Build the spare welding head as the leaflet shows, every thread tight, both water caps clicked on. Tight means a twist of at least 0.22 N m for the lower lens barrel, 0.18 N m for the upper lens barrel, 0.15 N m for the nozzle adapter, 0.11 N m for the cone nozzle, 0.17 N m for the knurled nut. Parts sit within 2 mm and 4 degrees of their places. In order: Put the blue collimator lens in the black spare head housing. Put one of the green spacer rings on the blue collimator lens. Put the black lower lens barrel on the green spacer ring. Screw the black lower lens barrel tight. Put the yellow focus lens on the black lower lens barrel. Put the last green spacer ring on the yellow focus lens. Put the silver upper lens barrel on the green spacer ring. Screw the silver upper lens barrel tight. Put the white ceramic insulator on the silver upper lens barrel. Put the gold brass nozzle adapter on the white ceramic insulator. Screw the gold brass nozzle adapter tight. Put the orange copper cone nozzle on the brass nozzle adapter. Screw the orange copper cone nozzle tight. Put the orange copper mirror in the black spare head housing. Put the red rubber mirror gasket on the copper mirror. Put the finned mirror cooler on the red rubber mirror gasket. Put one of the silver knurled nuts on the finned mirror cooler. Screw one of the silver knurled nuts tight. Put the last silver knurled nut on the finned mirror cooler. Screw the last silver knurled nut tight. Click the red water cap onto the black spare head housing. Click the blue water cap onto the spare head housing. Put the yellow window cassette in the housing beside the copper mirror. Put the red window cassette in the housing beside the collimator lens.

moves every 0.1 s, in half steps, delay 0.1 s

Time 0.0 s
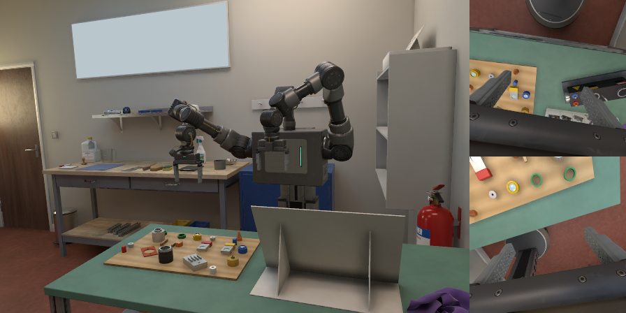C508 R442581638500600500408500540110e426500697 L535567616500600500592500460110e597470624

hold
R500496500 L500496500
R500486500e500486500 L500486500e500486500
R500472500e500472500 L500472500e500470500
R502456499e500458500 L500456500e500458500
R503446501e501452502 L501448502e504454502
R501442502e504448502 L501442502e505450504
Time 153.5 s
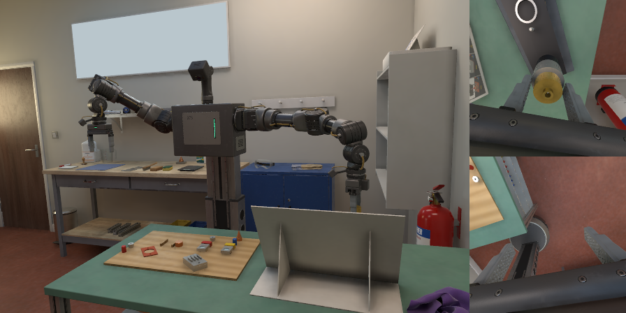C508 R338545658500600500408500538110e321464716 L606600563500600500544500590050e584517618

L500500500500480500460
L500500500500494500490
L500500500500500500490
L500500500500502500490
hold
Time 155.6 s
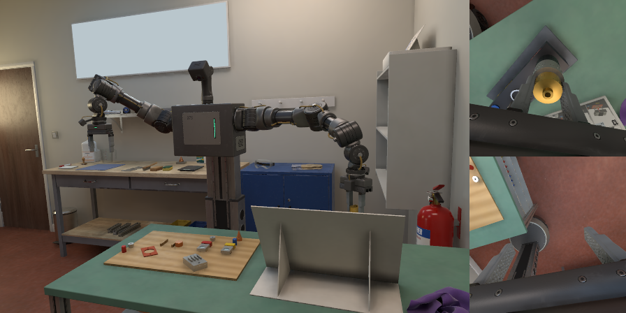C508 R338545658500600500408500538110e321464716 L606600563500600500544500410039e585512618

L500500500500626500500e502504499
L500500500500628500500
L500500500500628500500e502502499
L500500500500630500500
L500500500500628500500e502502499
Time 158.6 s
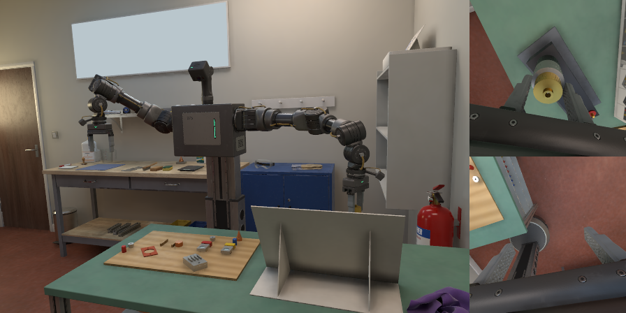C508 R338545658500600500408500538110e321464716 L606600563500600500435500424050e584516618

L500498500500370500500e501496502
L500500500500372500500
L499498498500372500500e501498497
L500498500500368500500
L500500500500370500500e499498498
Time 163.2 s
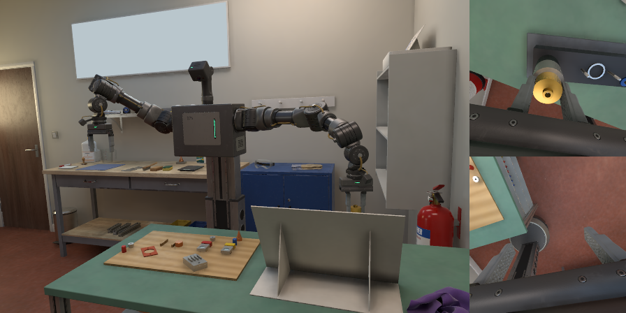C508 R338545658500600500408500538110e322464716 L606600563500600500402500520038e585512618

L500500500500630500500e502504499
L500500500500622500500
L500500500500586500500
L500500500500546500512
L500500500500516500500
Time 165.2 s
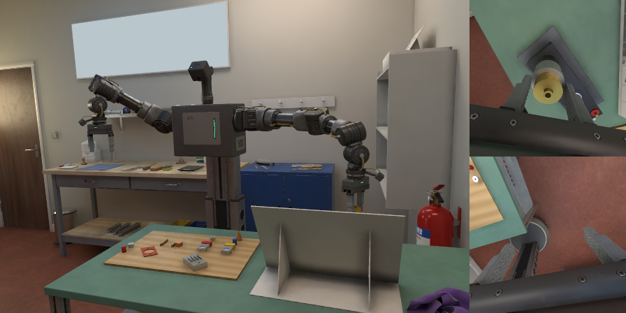C508 R338545658500600500408500538110e321464716 L606600563500600500430500428050e585517618

L500500500500380500500e501498502
L498498501500380500500
L498500501500382500500e503494501
L501500502500382500500
L500500500500382500500e501498497
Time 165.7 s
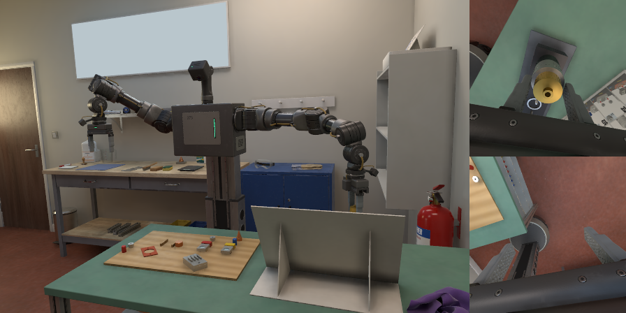C508 R338545658500600500408500538110e321464716 L606600563500600500523500403050e585516618

L500500500501388502460
L500498500501418502460
L500498500500452500460
L500500500500482500490
L500500500500494500490
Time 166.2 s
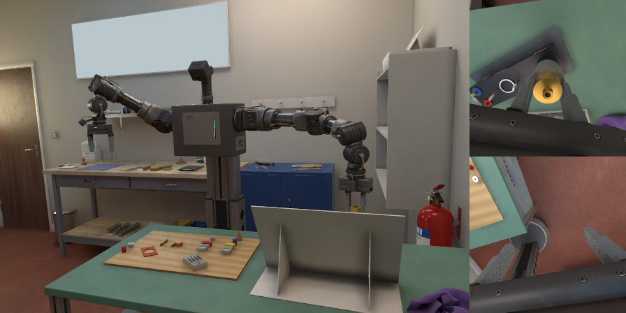C508 R338545658500600500408500538110e321464716 L606600563500600500580500440039e584517618

L500500500500500500490
hold
hold
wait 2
L500500500500542500500
L500500500500586500500e499484503
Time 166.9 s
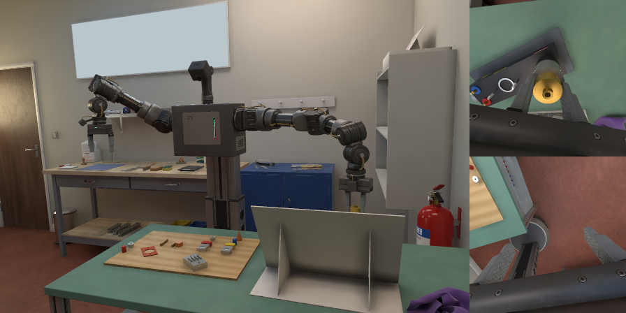C508 R338545658500600500408500538110e321464716 L606600563500600500579500439039e584517618

L500500500500612500500
L500500500500614500500
L500500500500616500500
L500500500500614500500
L500500500499614498500
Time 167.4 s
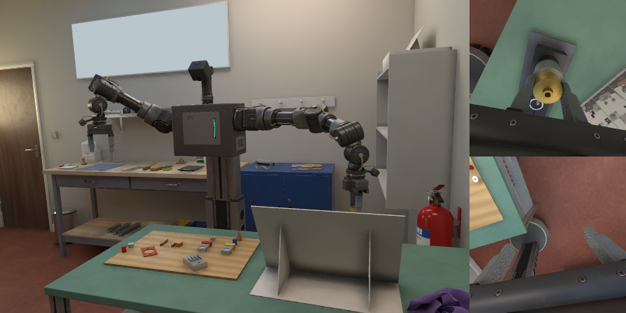C508 R338545658500600500408500538110e321464716 L606600563500600500499500400039e584514618

L500500500499614498500
L500500500500614500500
L500500500500614500500e499502498
L500500500500614500500
L500500500500610500500
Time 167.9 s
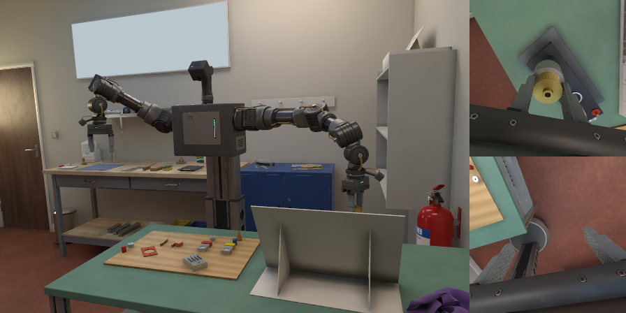C508 R338545658500600500408500538110e321464716 L606600563500600500418500443039e585513618

L500500500500594500500
L500500500500574500500
L500500500500560500500e503504501
L500500500500554500500
L500500500500536500500
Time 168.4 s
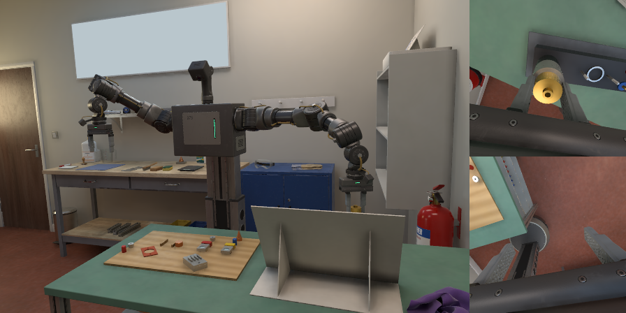C508 R338545658500600500408500538110e321464716 L606600563500600500400500508039e585512618

L500500500500518500500
hold
hold
L500500500500502500510
hold
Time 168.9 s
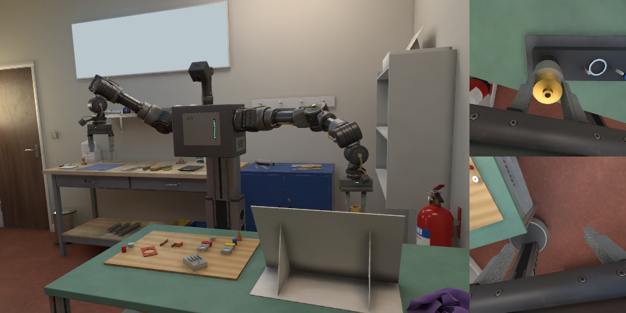C508 R338545658500600500408500538110e322465716 L606600563500600500402500519039e585512618

hold
hold
L498496501
L498482501
L498464501
L493438504500492500500
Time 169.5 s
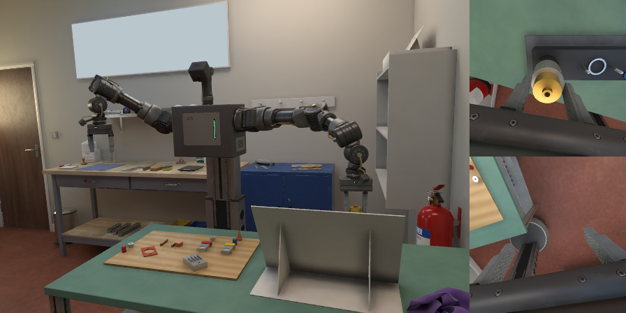C508 R338545658500600500408500538110e322465716 L606599563500600500402500520049e585512618

L481422508500482500500
L449428517500468500500
L418448527500458500500
L394474538500446500500
L381496541501438502496e526492533
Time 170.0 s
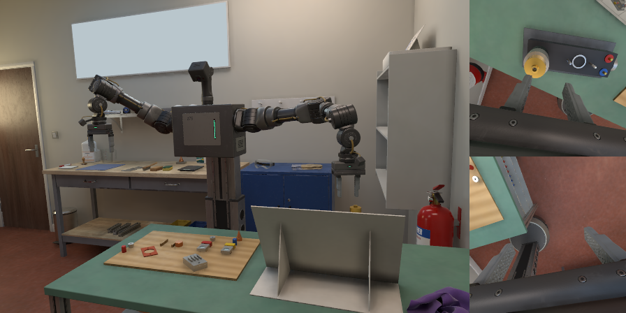C508 R338545658500600500408500538110e322465716 L597584566500600500400500501049e590506625

L375514543501432502500e514498517
L374524541501428502496e501502502
L375532543501424502500e491504489
L377534542501420502497
L378538544501418502500
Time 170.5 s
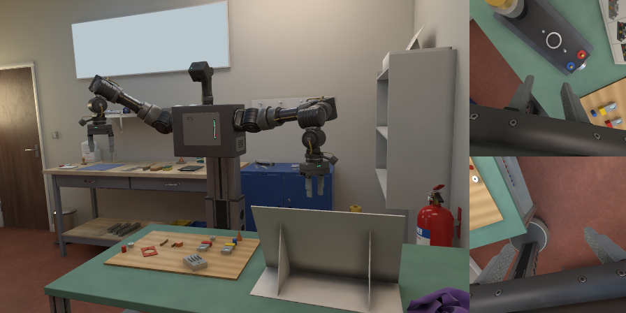C508 R338545658500600500408500538110e322465716 L568587576501600499415500447043e593505629

L377542542502418503500
L377546542502418503500
L379546541501418502497e444496443
L380548543501420502500
L381550541501422502500
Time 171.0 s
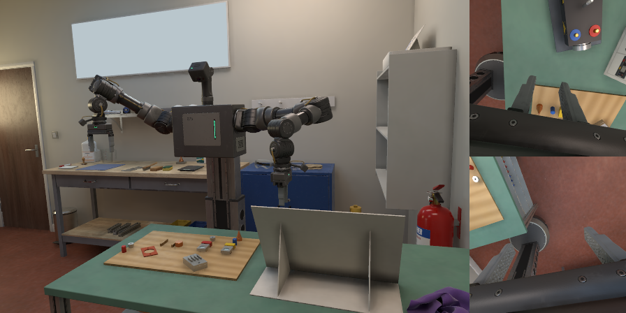C508 R338545658500600500408500538110e322465716 L539597585501600500468500405037e584505618

L383554543501426502500
L384556542499428503500
L388562540499434503500e399534440
L395566537501440502500e397536445
L414566530501452502500
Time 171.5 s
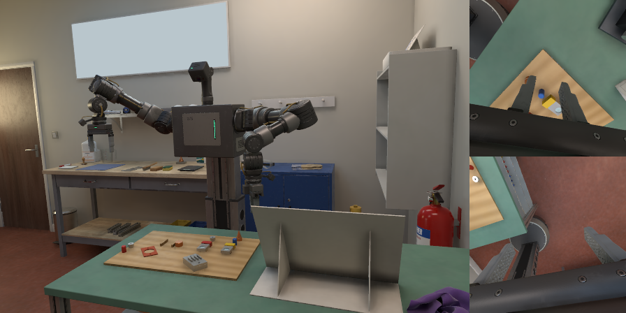C508 R338545658500600500408500538110e322465716 L511610595500600499529499404037e563510603

L434562524501462502500
L462554515501474502500
L483540506500484500500
L497522502
hold
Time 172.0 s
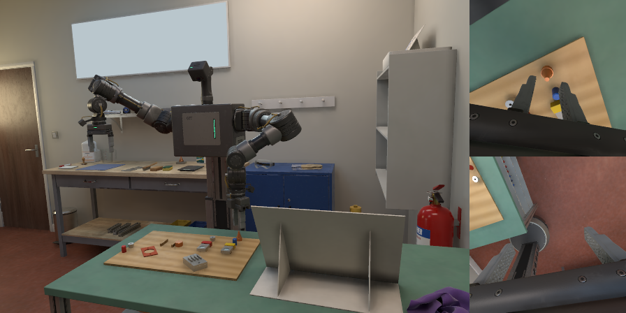C508 R338545658500600500408500538110e321465716 L497623600501600500556500417037e547520596

L500500500
hold
hold
L500514500
L500530500
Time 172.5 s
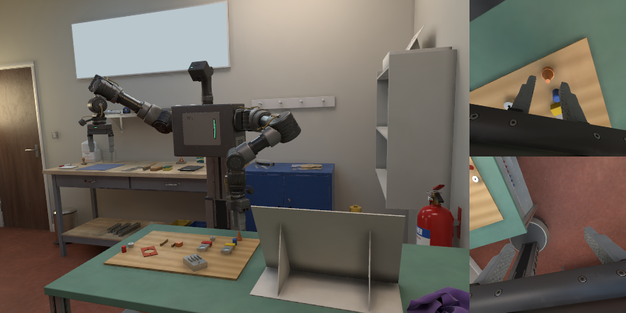C508 R338545658500600500408500538110e321465716 L497624600501600500556500417037e547521596

L500546500
L500552500
L500548500
L500536500
L500518500
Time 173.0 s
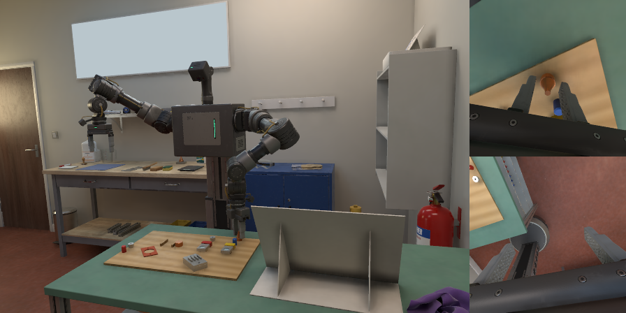C508 R338545658500600500408500538110e321465716 L497635600501600500556500417037e545528596

hold
hold
L500500500498500501462
hold
hold
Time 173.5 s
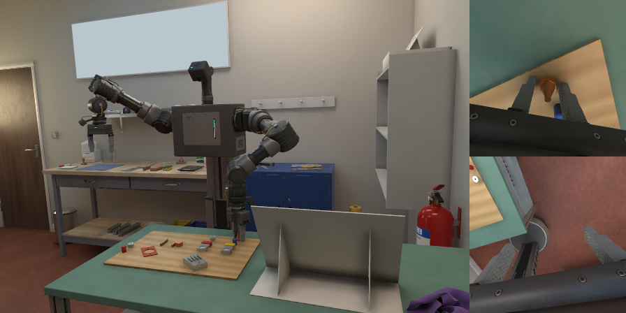C508 R338545658500600500408500538110e321465716 L497637600500600499556499417037e545530596

hold
hold
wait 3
L511486498500496500500
L525474491500490500500e527476504
L553458482501480502500e552462514
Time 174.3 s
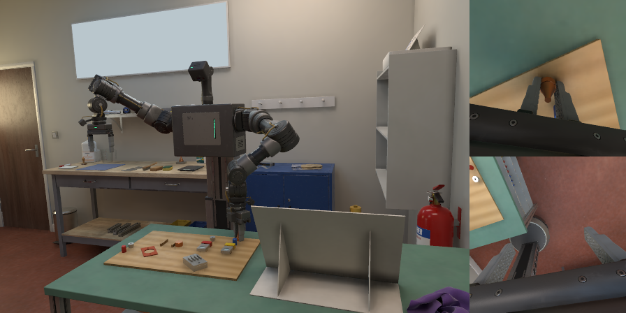C508 R338545658500600500408500538110e321465716 L497636600500600499557499418022e546529597

L577450476503472501500
L596442468500462500500
L606440464500456500500
L610440464500450500500
L610440464500446500500
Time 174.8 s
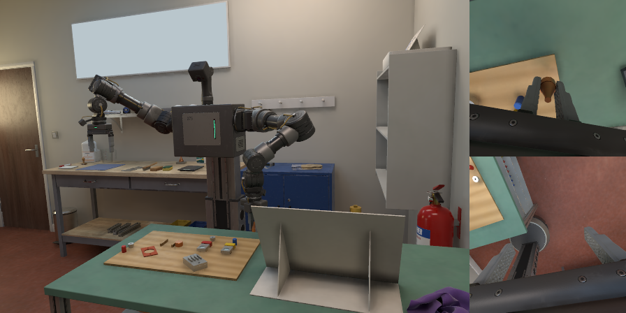C508 R338545658500600500408500538110e322465716 L516624593500600500576500435022e565519604

L610442464502444499500e580470560
L609442462501442497500e570472557
L611442461501440497500e562478555
L611444461499438498500e554486553
L612444460500438500500
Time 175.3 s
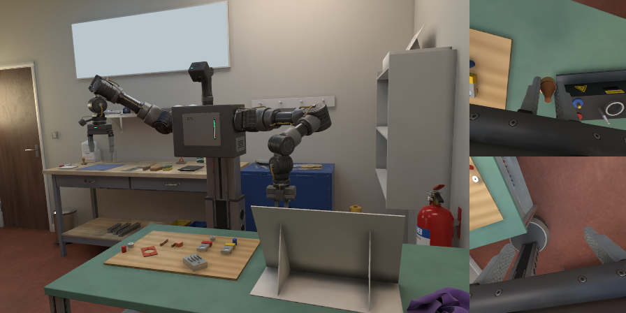C508 R338545658500600500408500538110e322465716 L543610584500600500597500477022e585513618

L614446462500440500500
L614446462500440500500
L614448462501440497500
L614452462501442497500
L615454461501446497500
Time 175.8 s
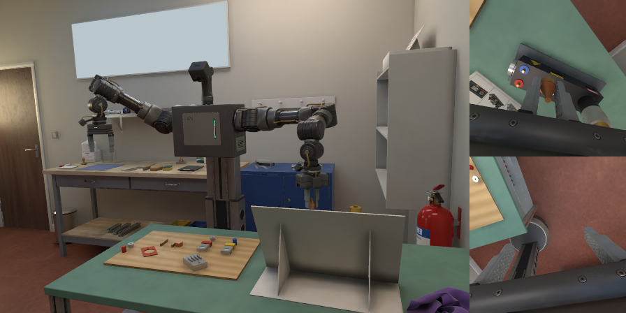C508 R338545658500600500408500538110e322465716 L571596575499600500596501529022e594511628

L615458461499452498500
L614466459501456497500e474480471
L602482462501464497500
L585496466499472496500
L555514478499480496500
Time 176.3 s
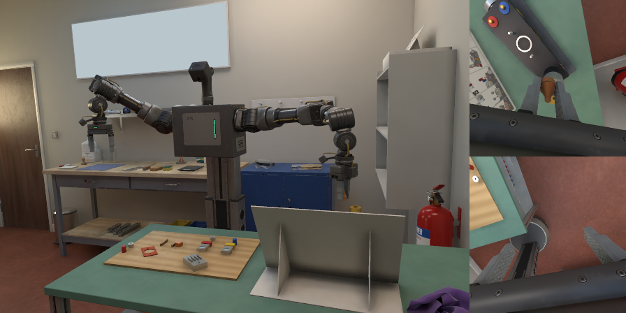C508 R338545658500600500408500538110e322465716 L598588566498600500577501564022e590508624

L530522488499488498500
L511518495499496498500
hold
hold
hold
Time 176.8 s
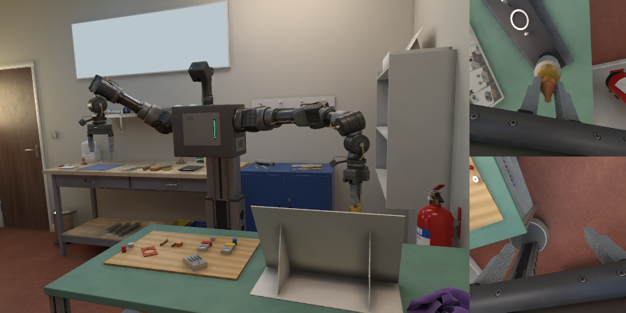C508 R338545658500600500408500538110e322465716 L606591563500600500570500571022e585510619

hold
hold
L500506500
L500510500
L500510500
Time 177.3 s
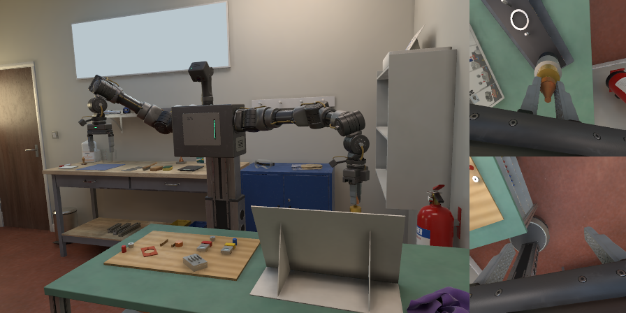C508 R338545658500600500408500538110e322465716 L606591563500600500570500571022e585510619

hold
L500502500
L500502500
L500506500
L500508500
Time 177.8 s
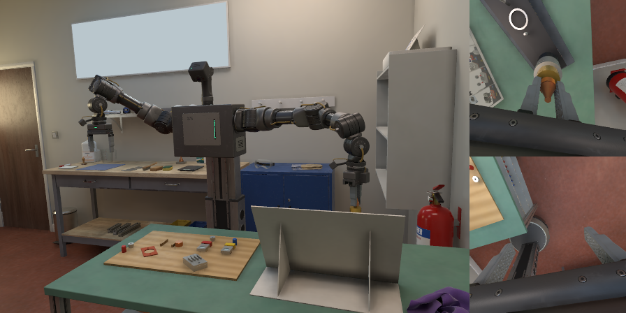C508 R338545658500600500408500538110e322465716 L606593563500600500570500571022e585511619

hold
hold
L500502500500546500500
L500502500500594500500
L500502500500624500500
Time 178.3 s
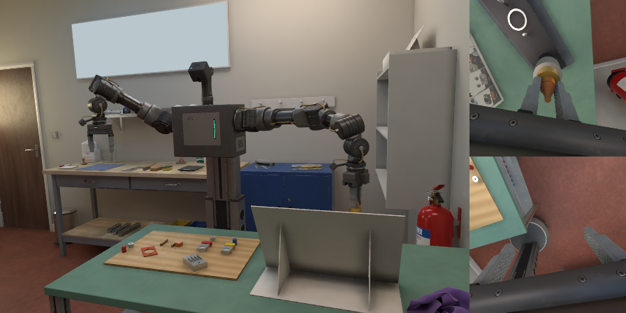C508 R338545658500600500408500538110e322465716 L606594563500600500576500565022e585512618

L500502500500628500500e498488501
L500502500500628500500
L500502500500628500500
L500502500500628500500
L500502500500628500500e497504499
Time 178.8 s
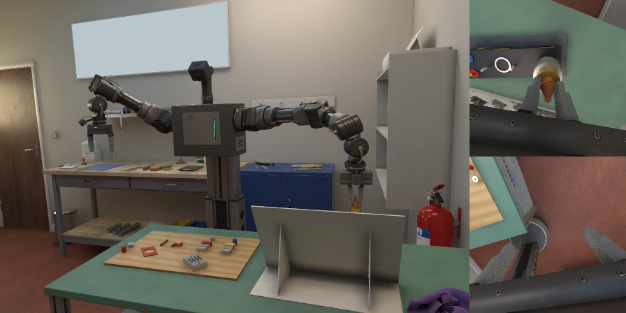C508 R338545658500600500408500538110e321464716 L606594563500600500594500466022e585509619

L500502500500628500500
L500502500500628500500
L500502500500628500500e500502500
L500502500500626500500
L500502500500626500500
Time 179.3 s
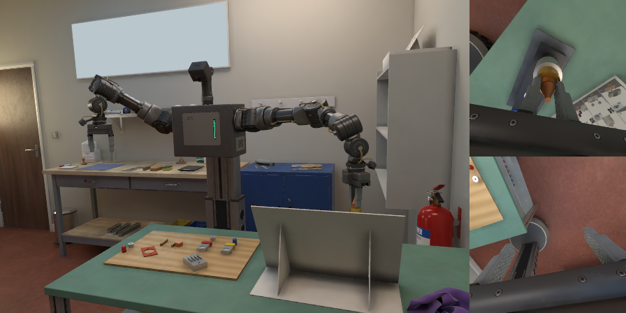C508 R338545658500600500408500538110e322465716 L606594563500600500515500401022e585509619

L500502500500626500500e503502501
L500502500500628500500
L500502500500628500500
L500502500500628500500e500500500
L500502500500628500500
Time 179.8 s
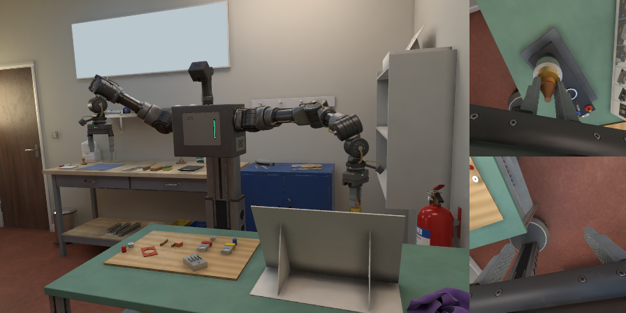C508 R338545658500600500408500538110e322465716 L606594563500600500420500439022e585509619

L500502500500628500500e500506500
L500502500500626500500
L500502500500626500500e500508500
L500502500500626500500
L500502500500628500500
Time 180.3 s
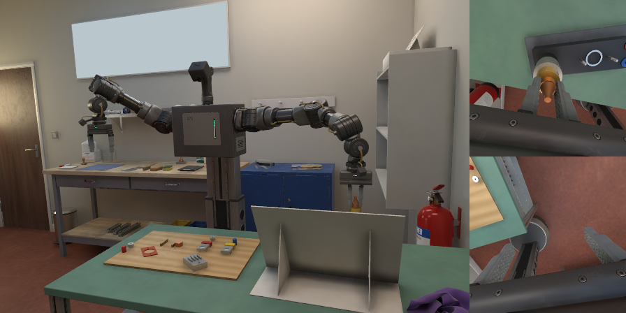C508 R338545658500600500408500538110e322465716 L606594563500600500409500541022e585509619

L500502500500620500500
L500502500500586500500
L500502500500546500511
hold
hold
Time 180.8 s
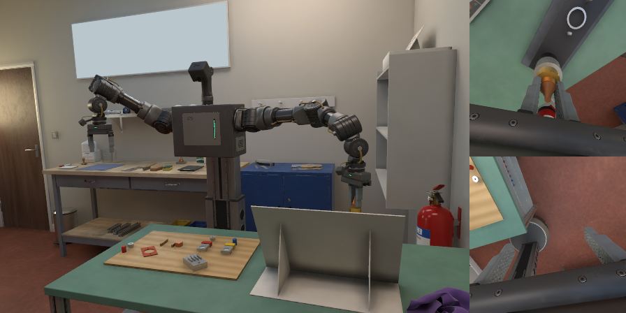C508 R338545658500600500408500538110e322465716 L606594563500600500467500594022e585508619

hold
L500500500500492500500
L500500500500452500500
L500500500500406500500
L500500500500378500500
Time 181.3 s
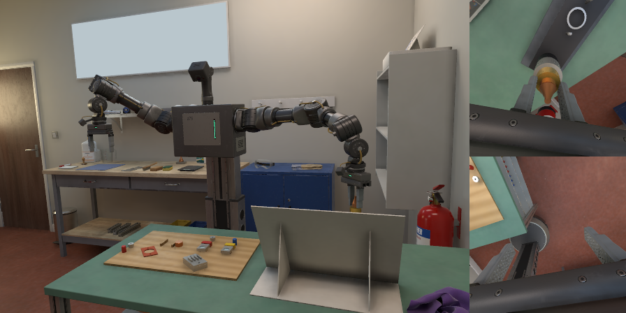C508 R338545658500600500408500538110e322465716 L606594563500600500459500591033e585509619

L500500500500370500500
L500500500500370500500
L500498500500370500500
L498498501500372500500
L498498501500372500500
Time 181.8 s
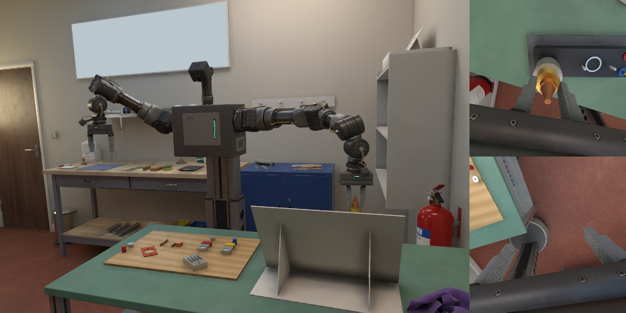C508 R338545658500600500408500538110e322465716 L606594563500600500400500508033e585512618

L500500500500370500500
L500500500500370500500e500502500
L500500500500370500500
L498500501500372500500e503492505
L500500500500370500500
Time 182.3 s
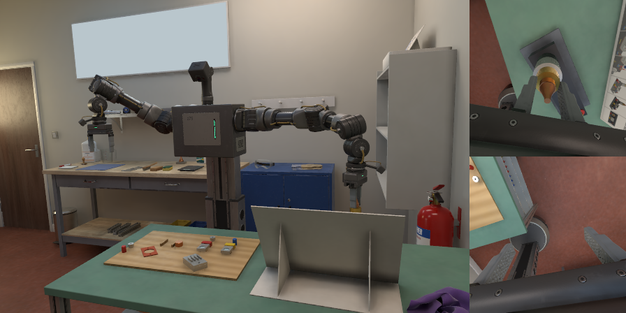C508 R338545658500600500408500538110e322465716 L606594563500600500446500416033e585513618

L500500500500370500500
L500500500500368500500e498502501
L500500500500370500500
L500500500500372500500e501494502
L499500503500370500500
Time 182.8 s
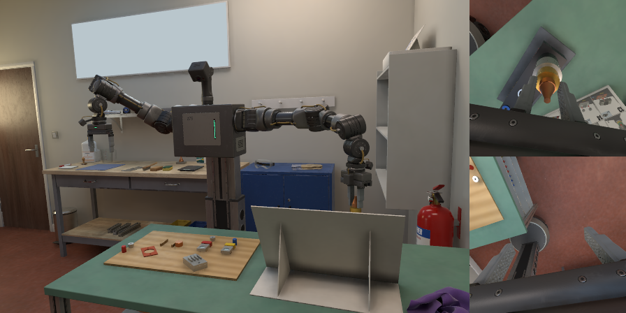C508 R338545658500600500408500538110e322465716 L606594563500600500551500414033e585513618

L498498501500370500500e500498500
L499500503501368502500
L500500500501370502500e495494496
L500502500500370500500
L499498498500370500500
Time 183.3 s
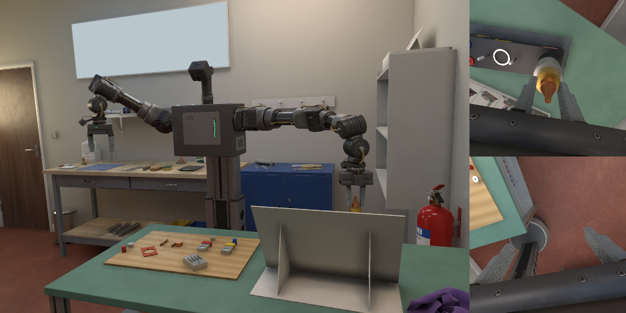C508 R338545658500600500408500538110e321465716 L606594563500600500600500505033e585513618

L501498502500370500500e498504501
L501500502500372500500
L500500500500378500466e500500500
L500500500500410500500
L500498500500450500500
